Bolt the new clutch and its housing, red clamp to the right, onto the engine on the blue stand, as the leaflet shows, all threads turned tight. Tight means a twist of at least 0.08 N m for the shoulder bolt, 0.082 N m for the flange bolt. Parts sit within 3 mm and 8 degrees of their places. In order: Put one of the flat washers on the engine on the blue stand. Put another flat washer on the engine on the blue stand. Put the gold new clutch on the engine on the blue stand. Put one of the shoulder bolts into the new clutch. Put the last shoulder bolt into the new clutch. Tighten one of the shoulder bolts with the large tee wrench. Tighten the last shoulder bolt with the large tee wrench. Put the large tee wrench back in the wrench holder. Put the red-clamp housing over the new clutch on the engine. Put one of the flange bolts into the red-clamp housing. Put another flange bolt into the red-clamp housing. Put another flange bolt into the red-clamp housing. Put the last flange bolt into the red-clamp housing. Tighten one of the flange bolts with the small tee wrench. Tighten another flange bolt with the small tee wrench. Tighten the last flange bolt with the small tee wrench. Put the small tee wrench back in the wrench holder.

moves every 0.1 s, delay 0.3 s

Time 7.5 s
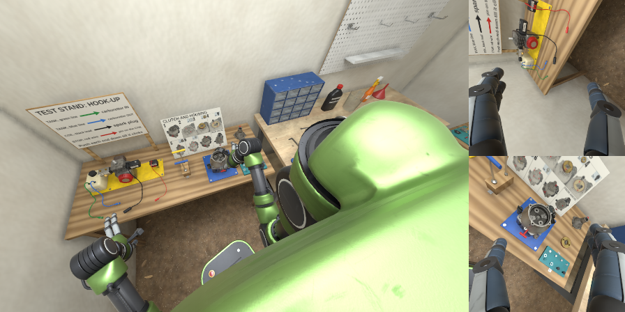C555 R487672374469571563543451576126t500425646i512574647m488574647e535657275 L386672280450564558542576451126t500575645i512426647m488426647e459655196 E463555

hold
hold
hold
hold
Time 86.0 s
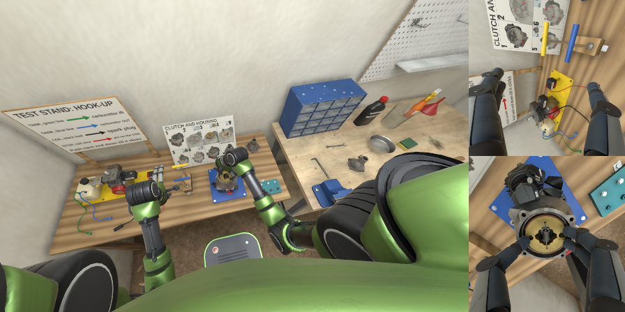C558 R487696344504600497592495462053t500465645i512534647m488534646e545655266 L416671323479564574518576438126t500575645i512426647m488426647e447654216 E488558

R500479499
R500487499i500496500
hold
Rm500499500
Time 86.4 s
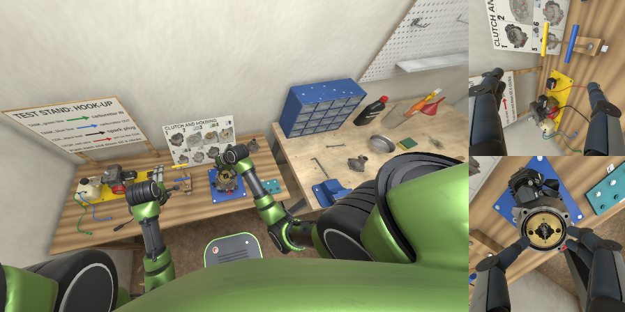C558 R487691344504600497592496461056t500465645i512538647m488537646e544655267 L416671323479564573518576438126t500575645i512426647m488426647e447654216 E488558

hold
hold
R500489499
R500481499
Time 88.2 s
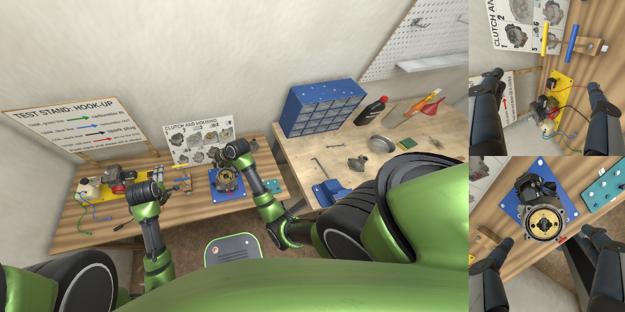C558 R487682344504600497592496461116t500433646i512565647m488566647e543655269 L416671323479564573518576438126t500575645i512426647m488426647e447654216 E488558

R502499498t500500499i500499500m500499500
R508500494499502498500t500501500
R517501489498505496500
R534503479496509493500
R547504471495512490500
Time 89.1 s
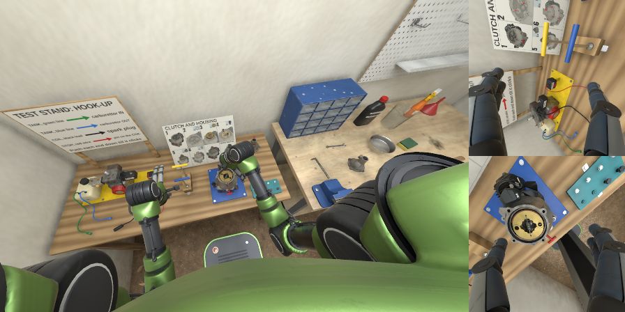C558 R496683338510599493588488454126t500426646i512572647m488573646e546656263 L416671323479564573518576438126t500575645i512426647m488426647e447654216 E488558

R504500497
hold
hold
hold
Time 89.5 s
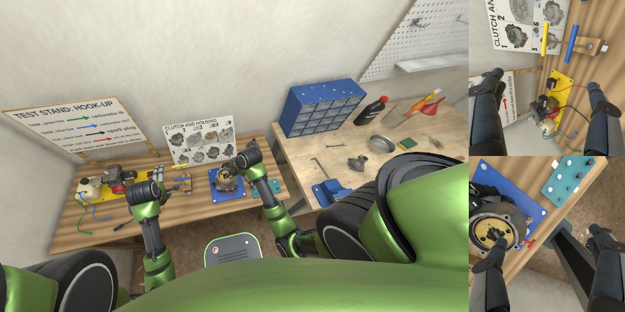C558 R507684331517598488582480446126t500426646i512572647m488573646e550656257 L416671323479564574518577438126t500575645i512426647m488426647e447654216 E488558

R500503498
R500507498
R500514498
R501518499
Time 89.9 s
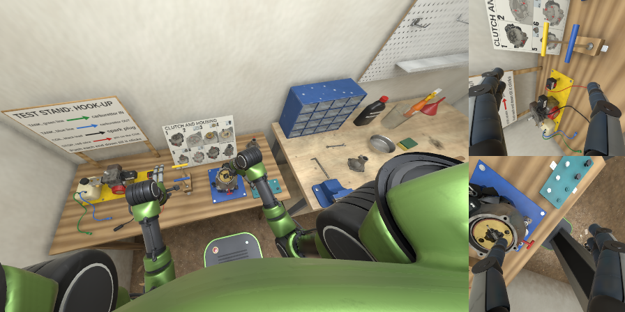C558 R508684331518598488582479447126t500426646i512572647m488573646e550656257 L416671323479564573518576438126t500575645i512426647m488426647e447654216 E488558

R501519498
R501517498
R500513499
R500510499
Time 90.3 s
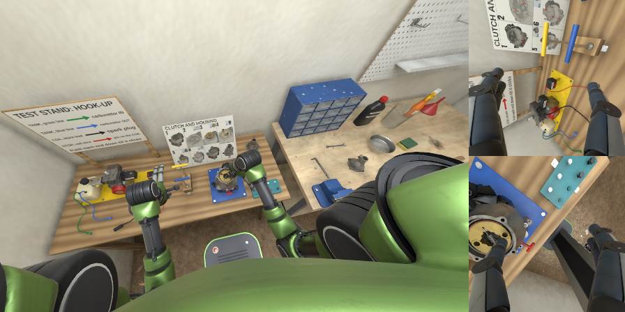C558 R508690331518598488582478447126t500426646i512572647m488573646e551656255 L416671323479564573518576438126t500575645i512426647m488426647e447654216 E488558

R500506499
R500504499
R501502500
R501501501
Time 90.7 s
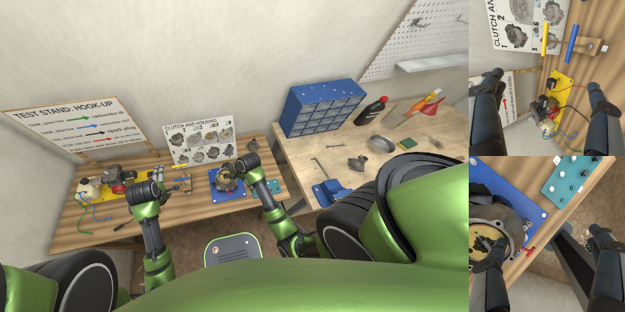C558 R507694331518598488582479447126t500426646i512572647m488573646e551656254 L416671323479564573518576438126t500575645i512426647m488426647e447654216 E488558

R501501501500501500500
R501501502
hold
hold
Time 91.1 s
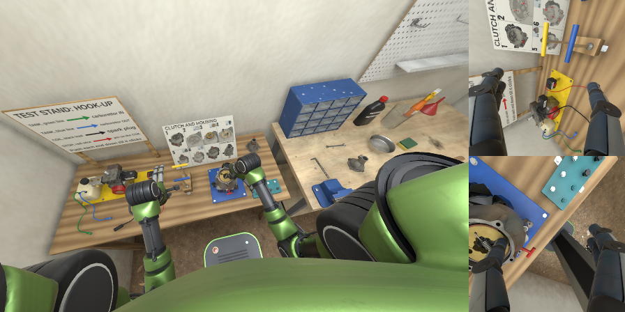C558 R507694332517598489582479447126t500426646i512572647m488573646e551656254 L416671323479564574518577438126t500575645i512426647m488426647e447654216 E488558

R501498499
R501494498
R500485498
R500477498
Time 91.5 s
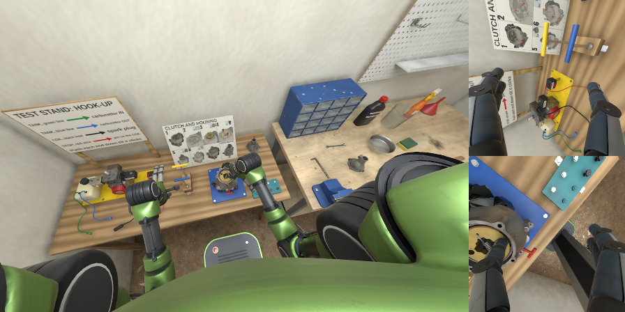C558 R507694332517598489582480446126t500426646i512572647m488573646e551656254 L416671323479564574518576438126t500575645i512426647m488426647e447654216 E488558

R500474499
R500477499
R500484499
hold
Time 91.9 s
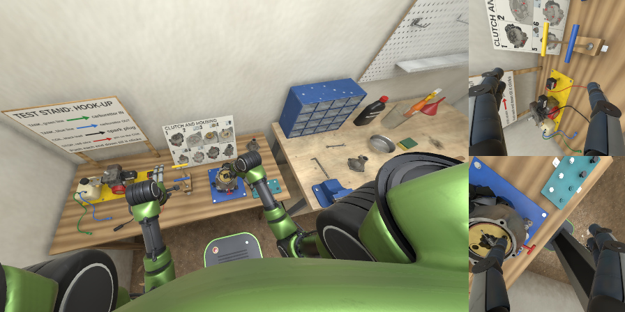C558 R507689331517598489582479446126t500426646i512572647m488573646e551656255 L416671323479564573518576438126t500575645i512426647m488426647e447654216 E488558

hold
hold
hold
R501502499
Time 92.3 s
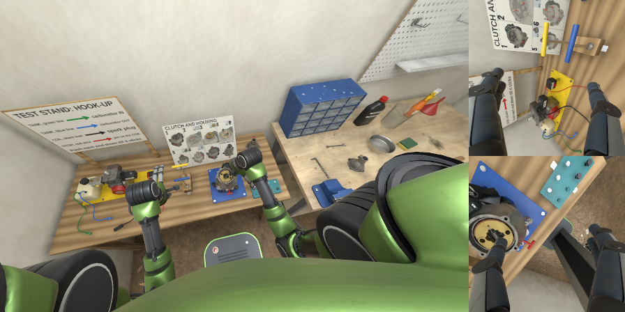C558 R507684331517598488581479446126t500426646i512572647m488573646e550656257 L416671323479564573518576438126t500575645i512426647m488426647e447654216 E488558

R501506498
R501512498
R500517497
R500518497
R501517497
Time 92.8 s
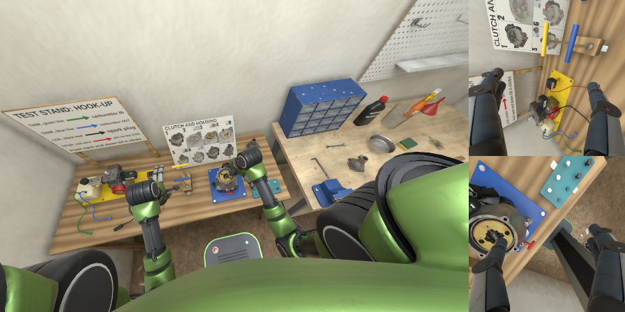C558 R508686331517598488581479446126t500426646i512572647m488573646e550656257 L416671323479564573518576438126t500575645i512426647m488426647e447654216 E488558

R501513499
R500510499
R500508499
R500506499
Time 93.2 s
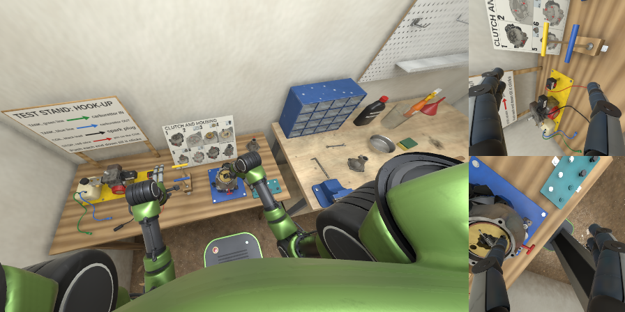C558 R508691331517598488581479446126t500426646i512572647m488573646e551656255 L416671323479564573518576438126t500575645i512426647m488426647e447654216 E488558

R501504499
R501502500
R501502500
R501502501
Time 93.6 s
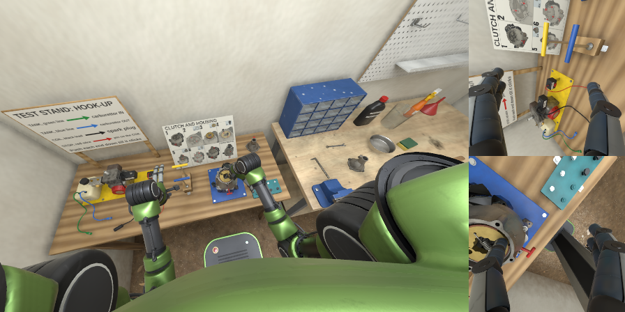C558 R507694331517598488581479446126t500426646i512572647m488573646e552656254 L416671323479564573518576438126t500575645i512426647m488426647e447654216 E488558

R501502502
hold
hold
hold
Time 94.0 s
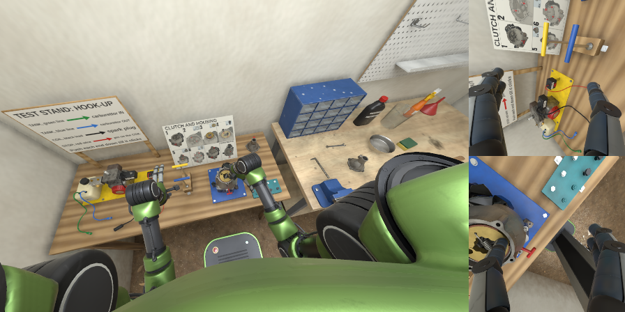C558 R507694332516598489582480446126t500426646i512572647m488573646e552656254 L416671323479564574518577438126t500575645i512426647m488426647e447654217 E488558

Rt500500499
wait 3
R501501500
Rt500501501
hold
R501501500
hold
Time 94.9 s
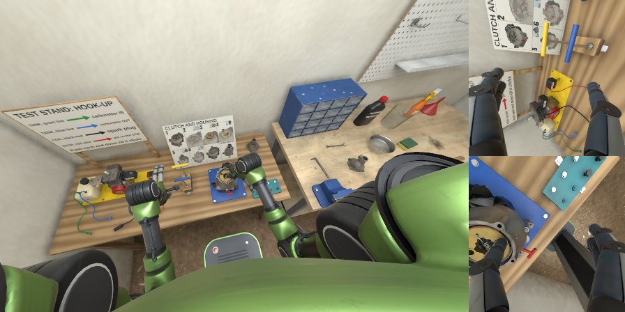C558 R507695332516598489582480446126t500426645i512572647m488573646e551656254 L416671323479564574518577438126t500575645i512426647m488426647e447654216 E488558

R501501500
hold
hold
R501501500
hold
hold
R501501500t500500501
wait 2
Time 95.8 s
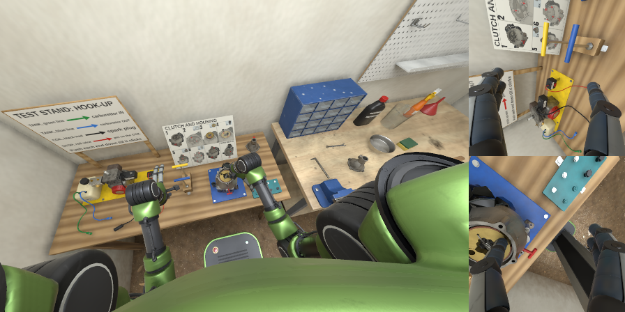C558 R507694332516598489582480446126t500426645i512572647m488573646e551656254 L416671323479564574518576438126t500575645i512426647m488426647e447654216 E488558

hold
R501502501
hold
hold
hold
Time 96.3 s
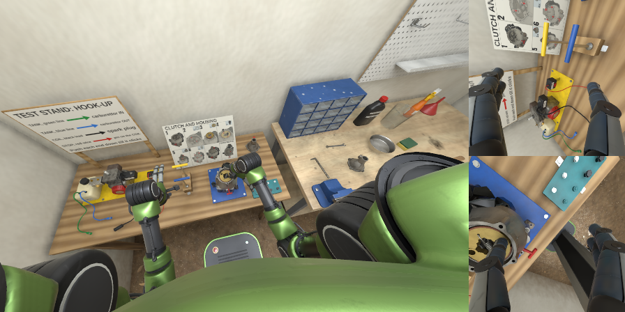C558 R507694333516598489582480446126t500426646i512572647m488573646e551656255 L416671323479564574518577438126t500575645i512426647m488426647e447654217 E488558

Rt500501499
hold
hold
R501499500
R501495499
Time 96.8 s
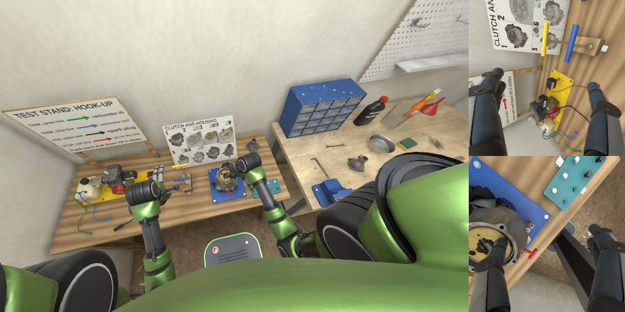C558 R507694333516598489582481446126t500426646i512572647m488573646e551656255 L416671323479564574518577438126t500575645i512426647m488426647e447654216 E488558

R501487499
R500478499
R500475499
R500476499t500499500
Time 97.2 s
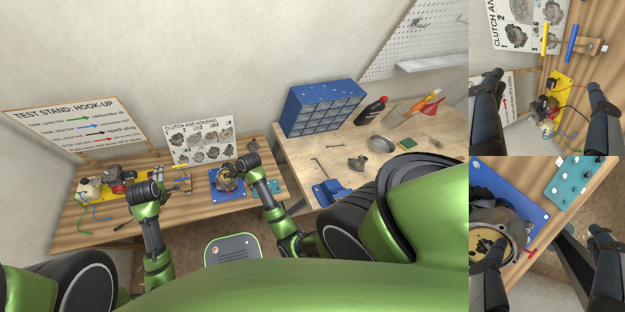C558 R508694333517598489582480446126t500427645i512572647m488573646e551656255 L416671323479564573518576438126t500575645i512426647m488426647e447654216 E488558

R501484499
R501491499
hold
hold
